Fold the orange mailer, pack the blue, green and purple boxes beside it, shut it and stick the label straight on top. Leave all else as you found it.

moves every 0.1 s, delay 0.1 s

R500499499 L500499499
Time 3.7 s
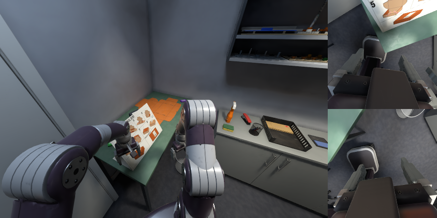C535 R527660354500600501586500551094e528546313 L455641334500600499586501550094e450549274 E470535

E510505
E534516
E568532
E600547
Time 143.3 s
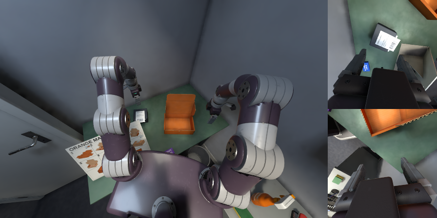C555 R578654348500600499517501599093e566548299 L449655380500600500539499408082e453553328 E512554

L453527495501497501500
L452527495501496501500
L453527495501496501500
L453526495500497501500
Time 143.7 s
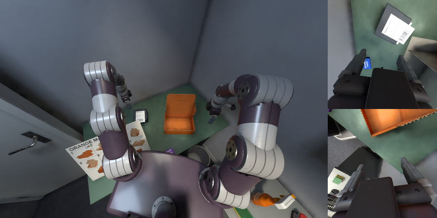C555 R578654348500600499517501599093e567548299 L432665379501600500543499410082e445559331 E512554

L454526495500497501500
L453526495501497501500
L453526495501497501500
L453527494500497501500
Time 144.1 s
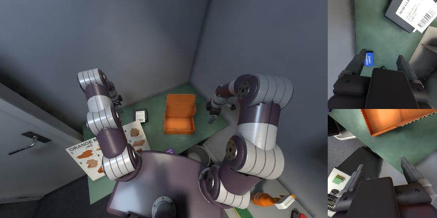C555 R578654348500600499517501599093e567548299 L413676377501600500547499412082e433569333 E512554

L453527495500497501500
L454527496501496501500
L455527495501496501500
L463524495501497501500
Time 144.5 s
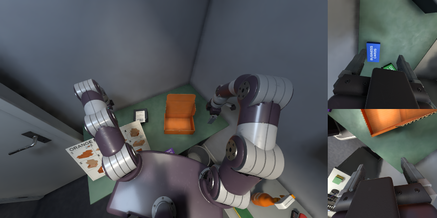C555 R578654348500600499517500599093e567548299 L391690375501600499552499414082e418587333 E512554

L473519497501497502500
L485511498
L495503499
hold
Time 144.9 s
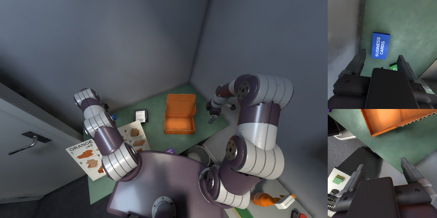C555 R579654348500600499517501599093e567548299 L382697374500600500554500416082e414594332 E512554

hold
L500498499500500500500
L500499499
L500503500502499497500
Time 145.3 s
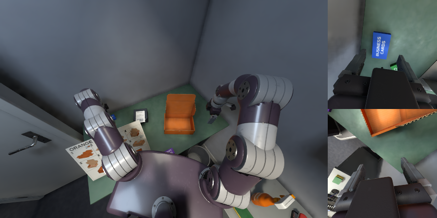C555 R578654348500600499517501599093e567548299 L381697374500600500554500416082e414594332 E512554

L499511502507498491500
L497519503511497486500
L499523503513497483500
L501523502512498485500
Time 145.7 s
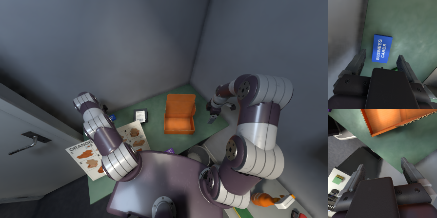C555 R578654348500600499517501599093e567548299 L381703376514599510557500418082e408605328 E512554

L501522500507498491500
L501518499503499497500
L501512500
L501507499501500500467
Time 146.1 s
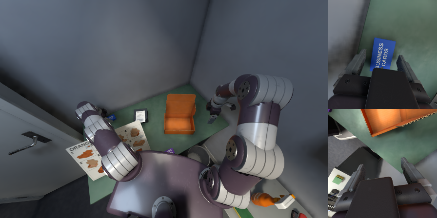C555 R579654348500600499517501599093e567548300 L381711376525595518559500419082e406614326 E512554

L501503499
hold
L500499499
hold
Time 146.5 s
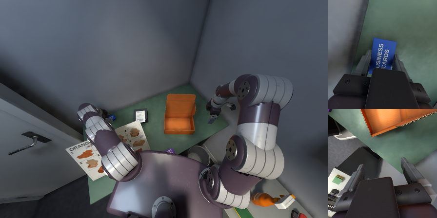C555 R579654348500600499517501599093e567548300 L381713376525595519559501419055e406617326 E512554

L500499499500500501491
hold
hold
L501499499500500500500
hold
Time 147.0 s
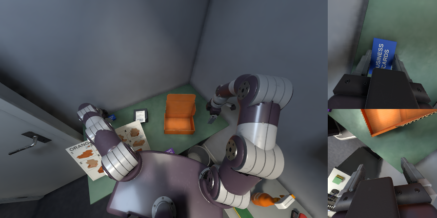C555 R579654348500600499517501599093e567548300 L381713376525595519559501419055e406617326 E512554

hold
L502483499
L505466499
L518456498500499501500
